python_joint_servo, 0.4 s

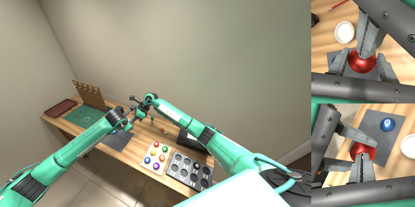R joints 46 23 -42 87 -101 80 -33, 637 -43 960, 0 68 -74, 96 -20 -19, 2. L joints 53 17 -65 99 -146 82 -1, 635 -26 946, 48 -22 -85, -84 -41 -37, 54. Torso joints 704. Camera 137 -30 1506, 73 -26 -63, -34 -94 0
right.servo_j([0.799, 0.408, -0.741, 1.520, -1.771, 1.392, -0.577])
right.gripper.move(0.002)
left.servo_j([0.925, 0.297, -1.130, 1.723, -2.553, 1.431, -0.022])
left.gripper.move(0.054)
torso.move(0.704)

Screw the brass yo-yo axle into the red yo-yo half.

right.servo_j([0.788, 0.401, -0.723, 1.521, -1.780, 1.399, -0.263])
right.gripper.move(0.000)
left.gripper.move(0.045)
